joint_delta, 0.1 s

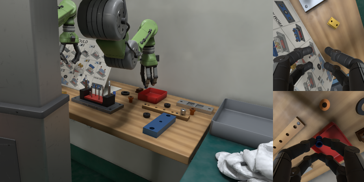R joints 7 -18 59 70 124 135 91, 475 -274 102, 5 -11 -99, 87 50 -1, 9, tips 18 -11 146, 18 14 146, -18 5 146, -18 -6 147. L joints -5 -13 74 51 60 -147 15, 504 160 164, 0 0 -100, -64 77 0, 24, tips 18 20 146, 18 -20 146, -18 -20 146, -18 20 146. Torso joints 760. Base. Camera -512 -383 388, 93 16 -32, 19 -98 7

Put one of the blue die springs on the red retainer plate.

R423462518536438575617491t500510495i500485493m500484492r500518491 L500500500500500501500501t500500500i500500500m500500500r500500500 B500500500
